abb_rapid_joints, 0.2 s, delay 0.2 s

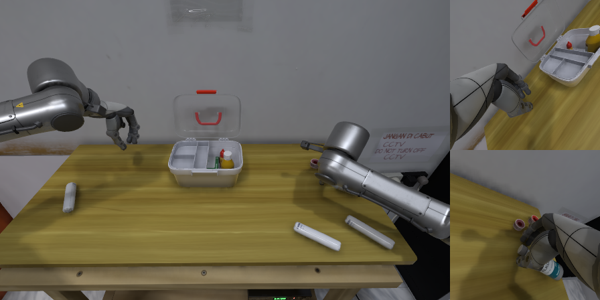R joints 48 49 -48 109 32 -93 80, 689 -263 778, 0 0 -100, 91 -40 0, 35, tips 14 25 134, 26 76 135, 7 76 135, -11 44 71. L joints 57 81 -50 121 70 -63 42, 635 331 912, 0 0 -100, -96 27 0, 18, tips 16 -34 134, 25 -68 136, 6 -68 136, -11 -44 72. Torso joints 560. Base. Head 5 37. Camera 142 8 1274, 80 7 -60, 9 -100 0
T_ROB_R: MoveAbsJ [47.7,49.1,-48.5,109.3,31.7,-93.4,80.1], vmax, fine, tool0;
T_ROB_R: g_MoveTo 35.3;
T_ROB_R: Set_thumb [14.3,24.7,134.3];
T_ROB_R: Set_index [25.7,76.2,135.3];
T_ROB_R: Set_middle [6.6,76.2,135.3];
T_ROB_R: Set_ring [-10.7,43.5,71.2];
T_ROB_L: MoveAbsJ [57.4,81.3,-49.5,120.6,70.4,-63.2,41.8], vmax, fine, tool0;
T_ROB_L: g_MoveTo 17.6;
T_ROB_L: Set_thumb [15.8,-33.9,134.3];
T_ROB_L: Set_index [25.3,-67.8,135.8];
T_ROB_L: Set_middle [6.4,-67.6,135.6];
T_ROB_L: Set_ring [-10.6,-43.6,71.5];
Set_torso [560.5];
Set_base [0.0,0.0,0.0];
Set_head [5.0,36.7];

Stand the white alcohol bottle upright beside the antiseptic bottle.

T_ROB_R: MoveAbsJ [47.5,49.1,-48.5,109.3,31.5,-93.2,80.2], vmax, fine, tool0;
T_ROB_R: g_MoveTo 27.0;
T_ROB_R: Set_thumb [15.3,30.7,134.3];
T_ROB_R: Set_index [25.7,71.2,135.3];
T_ROB_R: Set_middle [6.6,71.2,135.3];
T_ROB_R: Set_ring [-11.2,43.4,70.8];
T_ROB_L: g_MoveTo 17.7;
T_ROB_L: Set_thumb [16.2,-33.6,134.4];
T_ROB_L: Set_index [25.4,-68.0,135.8];
T_ROB_L: Set_middle [6.4,-67.8,135.6];
T_ROB_L: Set_ring [-10.9,-42.7,71.2];
Set_base [-0.1,0.0,0.0];
Set_head [4.9,36.7];
